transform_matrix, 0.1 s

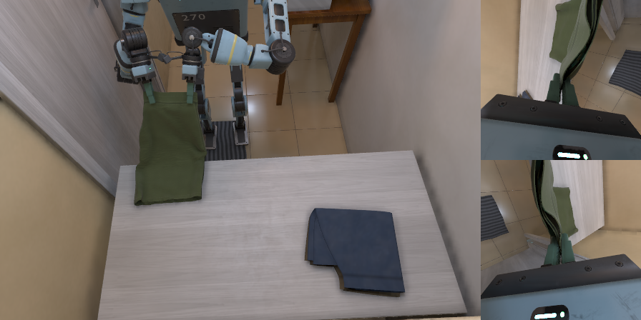R 480 -199 246, 66 15 -73, 74 0 67, 5. L 489 -63 246, 67 -14 -73, -74 -1 -68, 7. Base. Camera 1218 112 1153, -46 -1 -89, 5 100 -3
right matrix: -0.096 0.741 0.665 0.480 0.989 -0.003 0.145 -0.199 0.110 0.671 -0.733 0.246; gripper: 0.005
left matrix: -0.094 -0.736 0.670 0.489 -0.989 -0.006 -0.145 -0.063 0.110 -0.677 -0.728 0.246; gripper: 0.007
base: 0.000 0.000 0.000

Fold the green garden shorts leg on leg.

right matrix: -0.098 0.728 0.679 0.477 0.989 -0.004 0.147 -0.200 0.110 0.686 -0.720 0.254; gripper: 0.000
left matrix: -0.095 -0.728 0.679 0.489 -0.989 -0.007 -0.146 -0.063 0.111 -0.686 -0.719 0.253; gripper: 0.008
